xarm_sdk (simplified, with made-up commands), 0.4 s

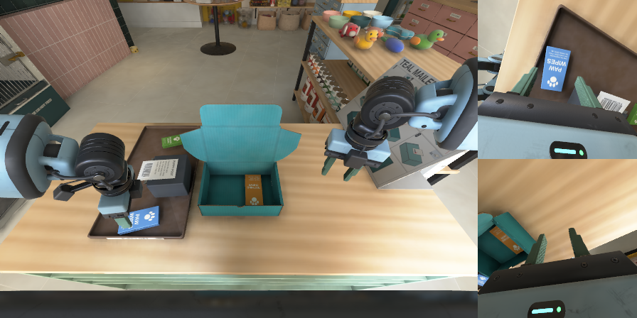R 468 -255 153, 0 0 -100, -33 -94 0, 44. L 400 295 83, -4 21 -98, 97 23 1, 74. Base. Head 0 50. Camera 197 0 537, 64 0 -77, 0 -100 0
right.set_servo_cartesian([467.9, -255.4, 152.8, 180.0, 0.0, -19.6])
right.set_gripper_position(342)
left.set_servo_cartesian([399.5, 294.6, 82.7, 179.4, -12.5, 103.1])
left.set_gripper_position(571)
base.move(0.0, 0.0, 0.0)
head.move(0.0, 50.4)

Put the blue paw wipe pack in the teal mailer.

right.set_servo_cartesian([467.9, -255.4, 152.7, 180.0, 0.0, -19.6])
left.set_servo_cartesian([397.5, 291.9, 28.3, 179.5, -12.0, 104.1])
base.move(0.1, 0.1, 0.0)
head.move(0.1, 50.3)
